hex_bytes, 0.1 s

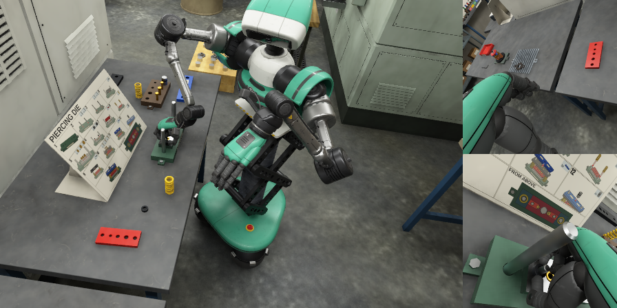R -165 948 987, -4 100 2, -93 -4 37, 7, tips 18 30 107, 18 61 109, 6 44 71, -10 40 63, -22 40 57. L 75 660 596, 0 100 0, 78 0 63, 96, tips 15 12 123, 21 -106 124, 4 -106 125, -13 -107 122, -28 -104 102. Base. Camera 1849, 8 70 71, 99 -11 0

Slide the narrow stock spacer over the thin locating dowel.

800800800800800800F13800800800800800800800800800800800800800800800800800800800800800000800800800800800800800800800800800800800800800800800800
